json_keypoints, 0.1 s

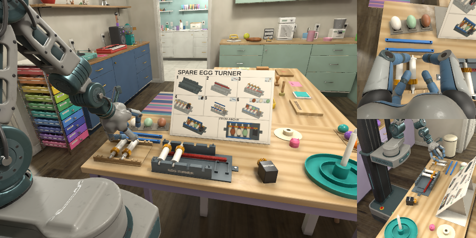R 477 143 100, 63 -4 -77, -52 -76 -39, 48, tips 0 -33 157, 33 0 157, 0 33 157, -33 0 157. Base. Camera -148 -249 493, 85 27 -44, 28 -96 -4
{"arm": {"points": [400.5, 147.8, 192.8, 494.2, 168.8, 113.3, 459.2, 117.0, 87.2], "thumb": [0.0, -33.4, 157.1], "index": [33.1, 0.0, 157.1], "middle": [0.0, 33.4, 157.4], "ring": [-33.1, 0.0, 157.3]}, "base": [0.0, 0.0, 0.000]}

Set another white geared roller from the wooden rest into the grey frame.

{"arm": {"points": [401.7, 153.9, 191.1, 496.1, 176.9, 112.9, 461.6, 125.2, 85.5], "thumb": [0.0, -32.9, 157.2], "middle": [0.0, 33.1, 157.3], "ring": [-33.1, 0.0, 157.2]}, "base": [-0.1, 0.0, 0.000]}
